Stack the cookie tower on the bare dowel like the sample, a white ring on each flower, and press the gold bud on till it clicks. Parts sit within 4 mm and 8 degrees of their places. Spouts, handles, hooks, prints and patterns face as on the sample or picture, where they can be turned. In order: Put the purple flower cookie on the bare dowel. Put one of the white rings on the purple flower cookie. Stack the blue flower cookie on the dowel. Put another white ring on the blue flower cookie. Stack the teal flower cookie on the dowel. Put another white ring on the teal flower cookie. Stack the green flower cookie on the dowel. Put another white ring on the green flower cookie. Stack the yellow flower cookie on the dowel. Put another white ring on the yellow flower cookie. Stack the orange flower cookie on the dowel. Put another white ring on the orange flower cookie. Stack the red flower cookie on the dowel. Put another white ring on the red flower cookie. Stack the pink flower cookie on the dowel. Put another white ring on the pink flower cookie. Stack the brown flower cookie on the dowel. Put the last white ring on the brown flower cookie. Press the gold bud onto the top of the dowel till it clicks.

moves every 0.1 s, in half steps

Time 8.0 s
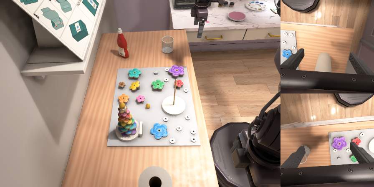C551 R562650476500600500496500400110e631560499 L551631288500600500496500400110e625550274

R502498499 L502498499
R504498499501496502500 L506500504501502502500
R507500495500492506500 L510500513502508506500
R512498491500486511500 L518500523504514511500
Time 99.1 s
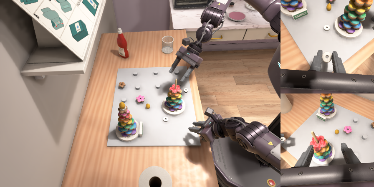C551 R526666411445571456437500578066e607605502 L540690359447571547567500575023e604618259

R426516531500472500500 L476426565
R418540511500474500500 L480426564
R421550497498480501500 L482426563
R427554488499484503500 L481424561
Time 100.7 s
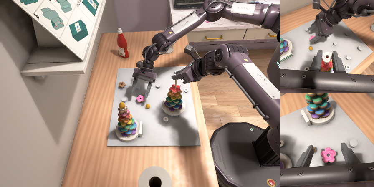C551 R481695408468571437411499545066e576619471 L525655401447571547567500575023e574597295

hold
hold
R503496497
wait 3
R502506499500502500490 L501506497
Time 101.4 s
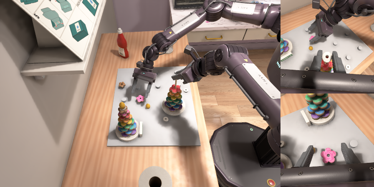C551 R481695408468571437411499545066e576618471 L525655401447571547567500575023e574597295

R502512499 L501514497
R502518499500502500500 L501520497
R502522499500504500500 L501526497
R502522499 L502542499
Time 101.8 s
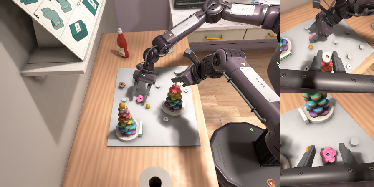C551 R481699408467571438412500547056e576621470 L524660400447571547567500574023e574599295

R502520499 L502552499
R502520499 L502548499
R503518501 L502536499e496514501
R504512500 L502526499
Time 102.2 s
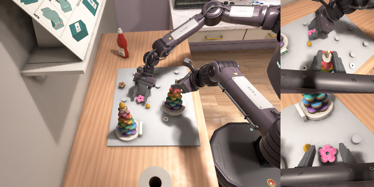C551 R481704408466571438412500547056e576624469 L524670400447571547567500574023e572604295

R504508499 L502516499
L502508499
hold
hold
R503498501500500500486 L502498499500500500520
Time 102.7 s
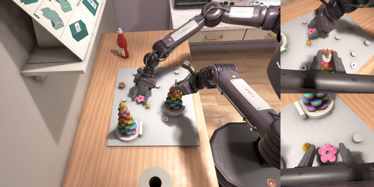C551 R481706408466571438412500547056e575625469 L524673400447571547567500574023e572605295

hold
hold
hold
hold
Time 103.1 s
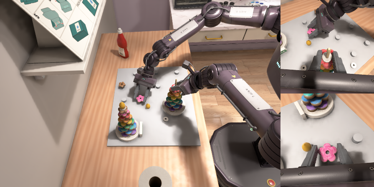C551 R481706408466571438412500547045e575625469 L524673400447571547567500574032e572605295

hold
R502494499500500500496 L504498499
R504480499 L513490489
R506462498 L521480477500502500500
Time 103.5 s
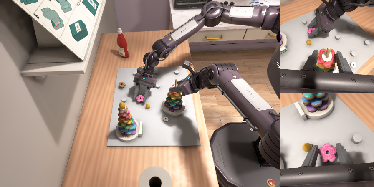C551 R481704408467571438412500547044e576624470 L525672400447571547567500574043e572605294

R514438497500504500500 L527482464500508500500
R523418493500508500500 L526494457500514500500
R534410489500514500500 L517510461500522500500
R544414487500518500500 L505524470500532500500
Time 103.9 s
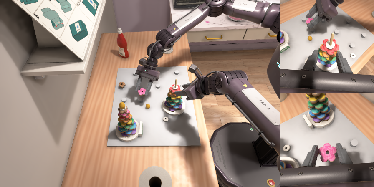C551 R486688407462571440415500553044e580614478 L530671392453571552574500567043e579606283

R549416487500518500500 L495532476500536500500
R551416487499518498500 L486538480500536500500
R551416487499516498500 L477546481500536500500
R552418486500516500500e527460519 L469556480502536499500e493520505
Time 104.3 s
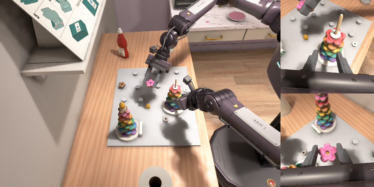C551 R497669404454571446424500564044e588606487 L527680387469571563590500544043e582611278

R556422484500520500500 L460564479500534500500
R561430485502522499500 L456568481501532502500
R567454484502524499500 L459560484501526502500
R573478482500524500500 L464548486500520500500
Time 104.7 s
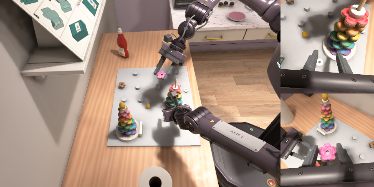C551 R510655401446571455436499576044e594598491 L517694382485571569598500521043e577616283

R568494482500518500500 L477532492500514500500
R556502484500512500500 L488516496500508500500
R541504488500508500500 L495506498500504500500
R525504492
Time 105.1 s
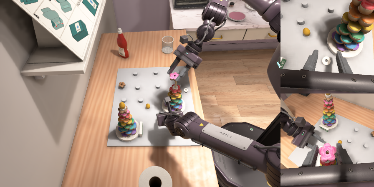C551 R522655398441571461444499583044e596597492 L513699381491571570599500513043e575618287

R513502495
hold
R503498501
hold
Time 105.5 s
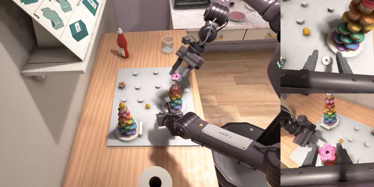C551 R523655397441571461444499583044e596597492 L513700381491571570599500513043e575618287

hold
hold
R502508499e497498497 L502512499
R503520501 L502526499
